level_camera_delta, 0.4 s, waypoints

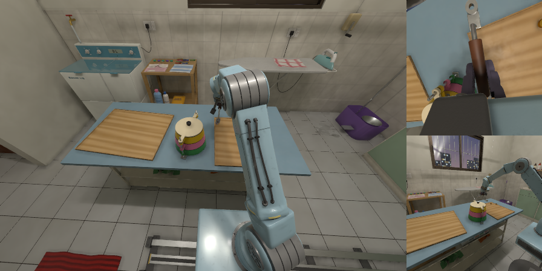R 94 471 684, 9 87 48, 98 1 -20, 19. Base. Camera 675, 0 74 67, 100 0 0

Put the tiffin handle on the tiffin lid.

R387463415502508500481 B500500500
